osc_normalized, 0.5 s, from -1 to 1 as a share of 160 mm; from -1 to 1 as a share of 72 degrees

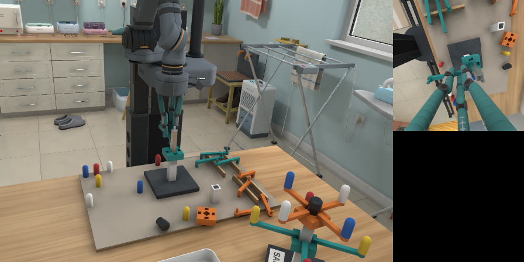R 422 -118 998, 5 1 -100, 86 50 5, 18. Base. Camera 1320 -473 1467, -81 40 -43, 41 91 9

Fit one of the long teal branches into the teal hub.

[0.010, 0.003, -0.088, -0.006, -0.002, -0.008, 0.85, 0.000, 0.000, 0.000]
